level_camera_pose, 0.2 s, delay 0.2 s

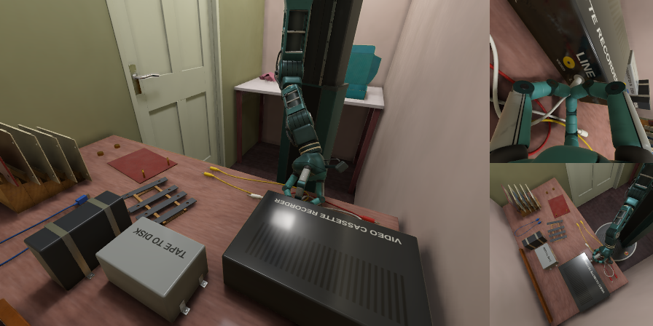R 142 396 436, -38 58 -72, -90 -40 15, 3, tips 0 -11 136, 6 4 134, -10 6 136. Base. Camera 438, 0 52 85, 100 -1 0
R535599359462558428410460515003t500500500i500500500m500500500 B500500500

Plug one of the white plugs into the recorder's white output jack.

R534599357462557427410459515000t500503499i499500499m504498497
